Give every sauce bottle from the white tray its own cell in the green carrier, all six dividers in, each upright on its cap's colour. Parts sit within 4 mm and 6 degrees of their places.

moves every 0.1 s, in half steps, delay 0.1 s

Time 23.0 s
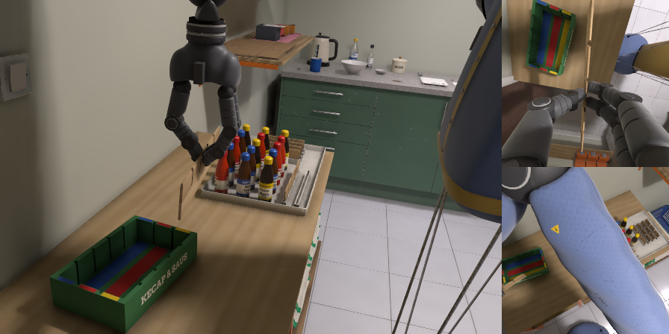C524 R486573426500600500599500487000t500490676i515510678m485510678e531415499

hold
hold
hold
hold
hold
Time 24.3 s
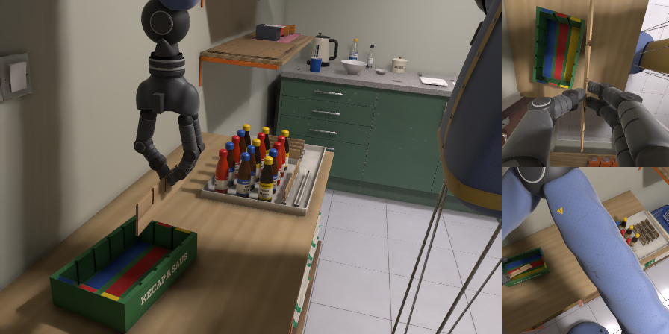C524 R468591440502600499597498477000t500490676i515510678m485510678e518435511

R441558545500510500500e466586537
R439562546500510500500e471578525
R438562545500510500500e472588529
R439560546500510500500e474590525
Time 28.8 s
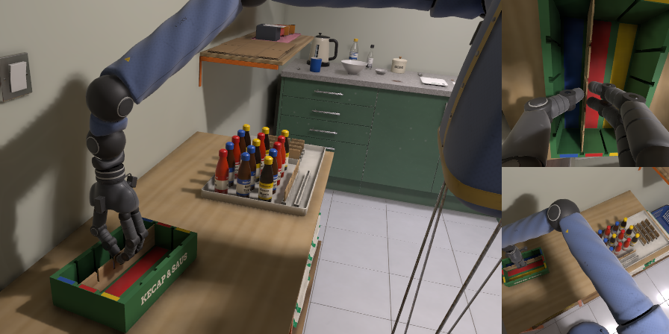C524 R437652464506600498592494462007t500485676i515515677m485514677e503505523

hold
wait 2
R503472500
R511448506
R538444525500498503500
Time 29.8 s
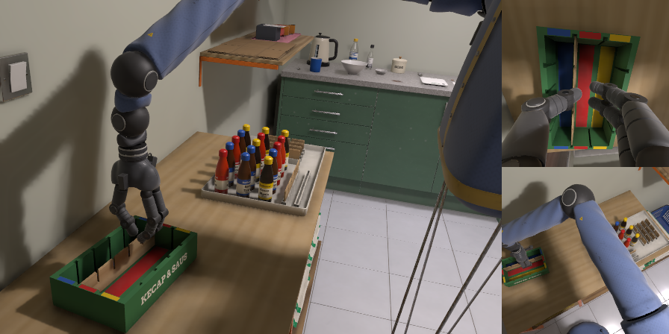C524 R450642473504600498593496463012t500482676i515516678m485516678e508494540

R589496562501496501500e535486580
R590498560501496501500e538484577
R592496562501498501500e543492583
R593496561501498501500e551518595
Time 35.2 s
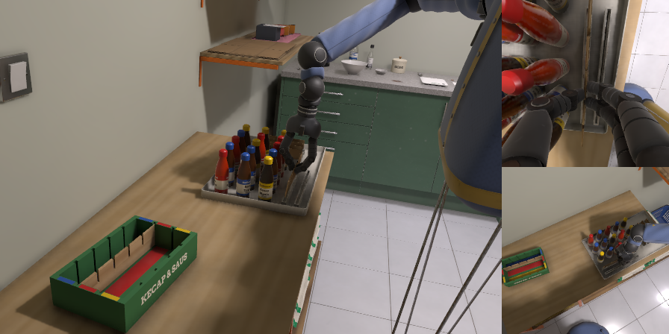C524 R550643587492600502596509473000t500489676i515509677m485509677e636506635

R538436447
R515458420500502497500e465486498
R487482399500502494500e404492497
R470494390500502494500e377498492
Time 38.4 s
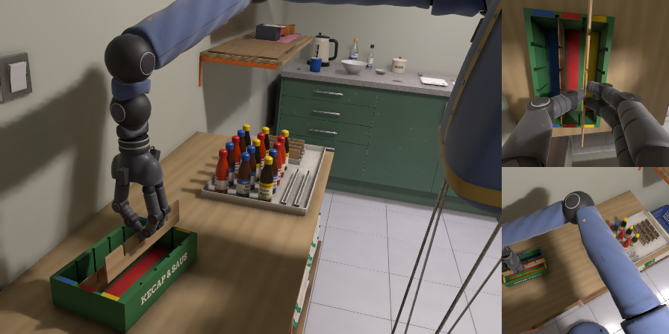C524 R451633457505600499592495462000t500489676i515509677m485509677e507503538

R493496493
R501498499500500500500
hold
hold
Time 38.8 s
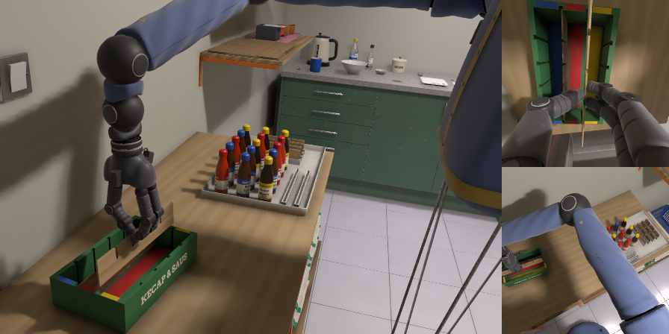C524 R448633456505600498592495462000t500489676i515509677m485509677e506504534

R503498497501500501500
hold
R501498499501500501500
R504500499501502504500
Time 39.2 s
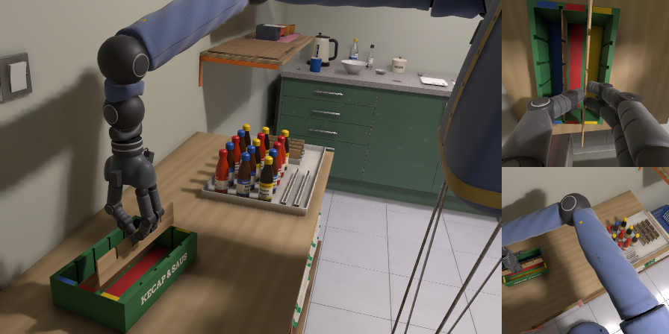C524 R448633455504600499592495462000t500489676i515509677m485509677e506504534

R506504500501502507500
R504510499
R503510497
hold
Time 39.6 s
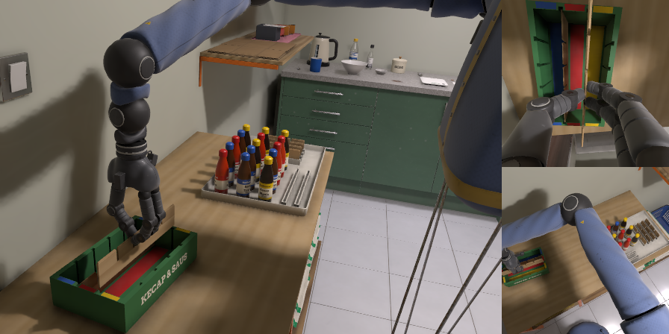C524 R449635456501600499592499461000t500489676i515509677m485509677e507505536

hold
hold
hold
R502506496
R500514494
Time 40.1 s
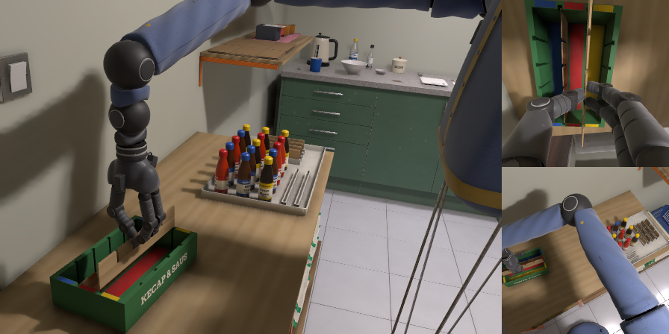C524 R449635456501600499592499461000t500489676i515509677m485509677e507505536

R500518494
R500516497
R501510499t500525486i500479489
hold
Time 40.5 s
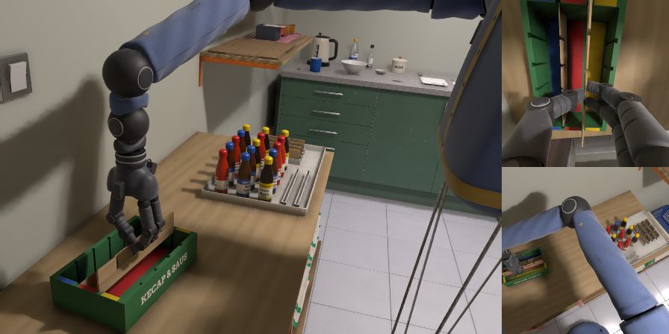C524 R449639455501600499592498461000t500489676i515509677m485509677e506508535

hold
hold
R503514497
R503530497501500499500
R503538497
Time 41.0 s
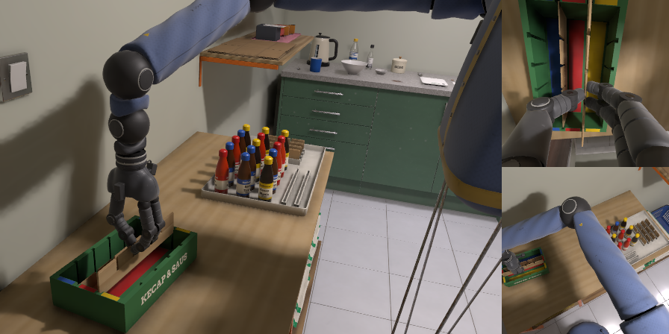C524 R449641455501600499592499461000t500489676i515509677m485509677e506509534

R500536497
R501536499
R501534499t500519491i500484493m500484493
R503520497t500507497i500494498m500495498
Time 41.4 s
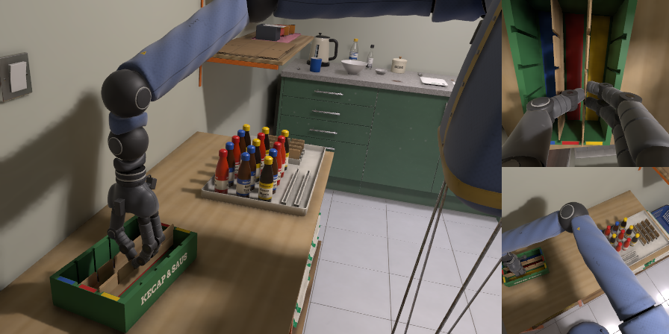C524 R449649456502600500592498461000t500489676i515509677m485509677e506515532

R503506497t500499500i500501500m500501500
Rt500498500i500502500m500502500
R503498497t500497500i500503500m500503500
Rt500497500i500503500m500503500
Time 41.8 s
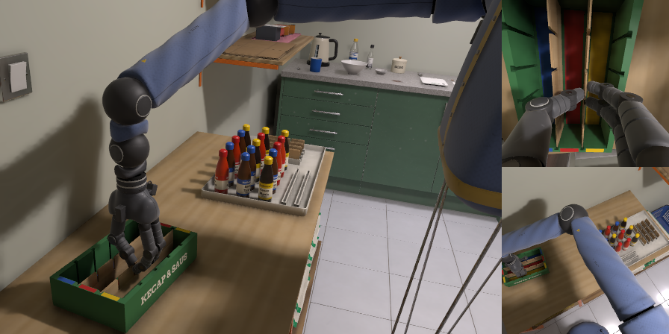C524 R449652456502600500592498461002t500487676i515511678m485511678e506517532

hold
Ri500503500m500502500
Rt500499500m500502500
Rt500498500i500502500m500502500
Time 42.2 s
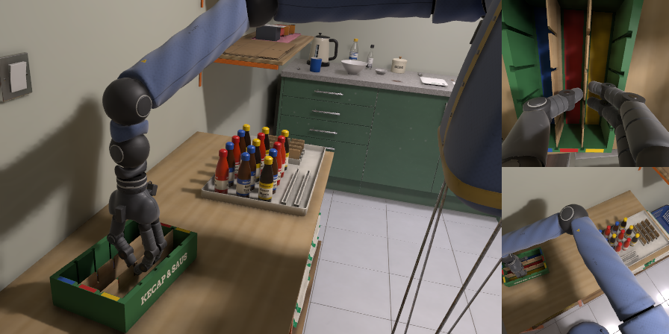C524 R449652456502600500592498461008t500484676i515514678m485514678e506517532

hold
R500496497i500501500
R503480500
R507456504
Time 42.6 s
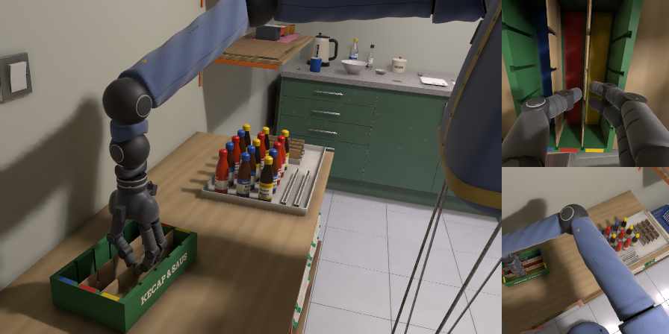C524 R449652456502600500592498461011t500482676i515516678m485516678e506517532

R528450526498506504500e513466554
R554460554495512510500e528472597
R574476573494514511500
R578484580494516511500
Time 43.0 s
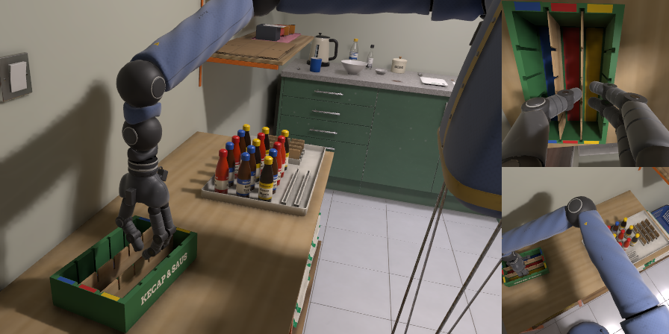C524 R455644461498600499590501457012t500482676i515516678m485516678e510510544

R580494579494518511500
R579494577494518511500
R579494574494516511500e572500614
R580492576494516511500e578500608
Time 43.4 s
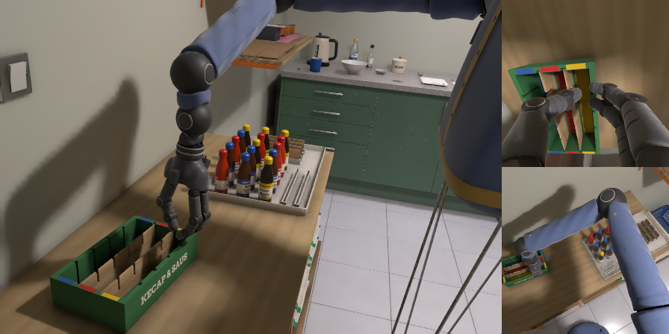C524 R472642478488599495584507446012t500482676i515516678m485516678e523510571

R580492576494518511500e585504607
R580494579494518511500e593508604
R579494577494516511500e601510600
R577494576494516511500e606508595
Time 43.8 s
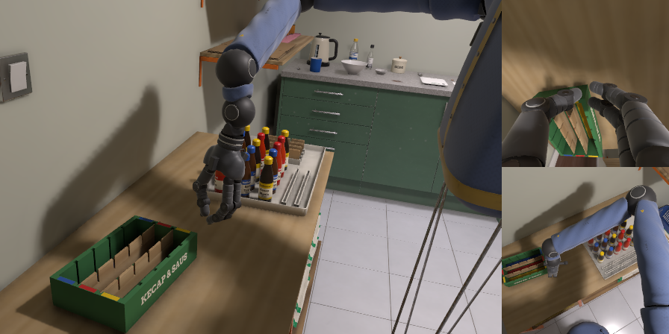C524 R489640495478597493575512435012t500482676i515516678m485516678e541510593

R580494576494518511500
R580494576494518511500
R579494574494516511500
R577494573495516513500e644510579
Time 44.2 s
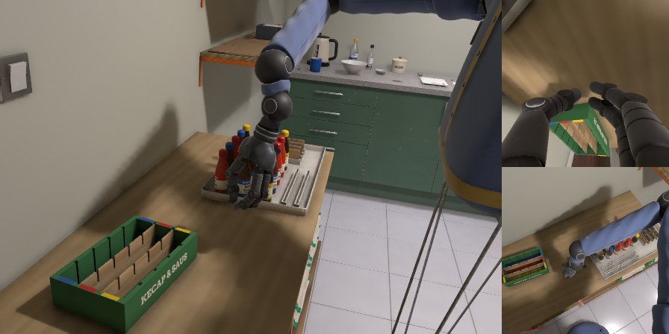C524 R506639512469595492564515425012t500482676i515516678m485516678e566513613

R573494571495516513500e640494566
R567496568494516511500e647496559
R565494568494516511500e663506553
R562496568494516511500e670508546
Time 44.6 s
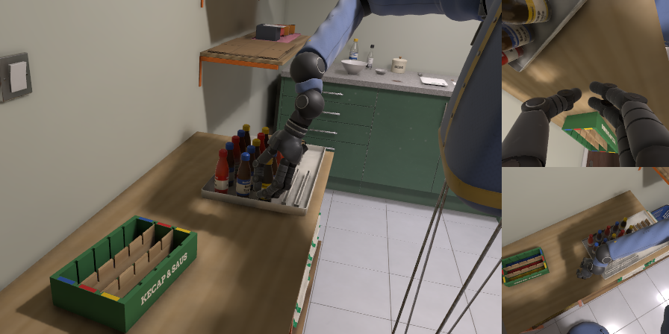C524 R521638528459591492553517417012t500482676i515516678m485516678e595513627

R560496570494514511500e673506532
R556496574495514513500e676502523
R553498576495516513500e674498515
R550498582493518513500t500502500i500499500m500499500e672490505
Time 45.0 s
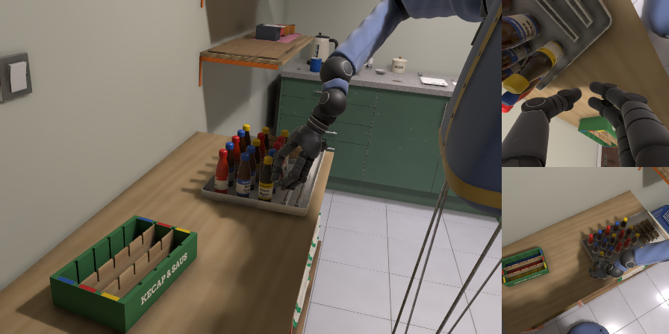C524 R534638544451587494542517411012t500482676i515516678m485516678e630514634

R551500589493518513500t500507498i500495499m500496499e670486493
R551502595494518514500t500503499i500498499m500498499e659482485
R547502596494518517500t500507497i500494498m500494498
R540502600494520517500t500497501i500501501m500501501
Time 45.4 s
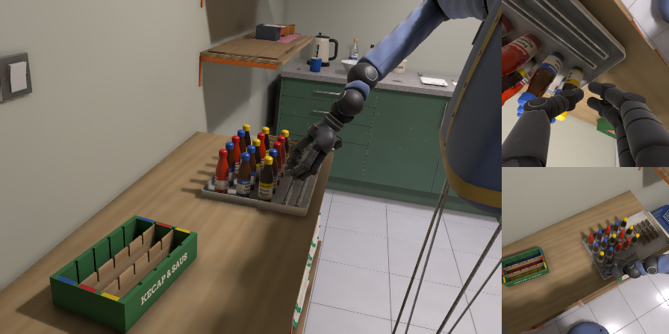C524 R545638563443582497528516405005t500487675i515513677m485514677e664511633

R535504601493520515500
R531504603494520514500t500496502
R530506601494520514500e569484476
R528504603494520517500e557490479
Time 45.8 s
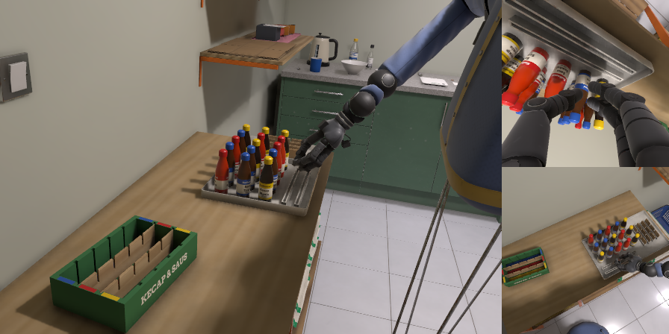C524 R552639586434576502512514402007t500484676i515514678m485514678e685506628

R528504603494520517500e547490483
R528504603494520514500e536492485
R527506601494520514500e526494489
R527506601494520514500e516496493
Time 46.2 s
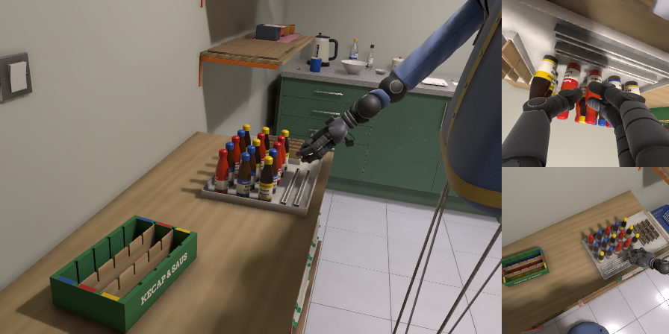C524 R558640609427568509496509400008t500484676i515514678m485514678e696504624

R525510603494520514500e507498496
R525514603495518513500e496504501
R524518601497518511500e486508505
R520520585498514510500e474508511
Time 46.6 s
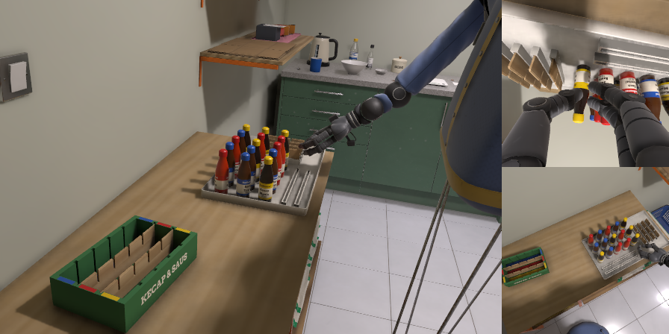C524 R564643632423561516482503402008t500484676i515514678m485514678e699504623

R515518565498510507500e467508515
R509512538498506504500e470506512
hold
R501496499
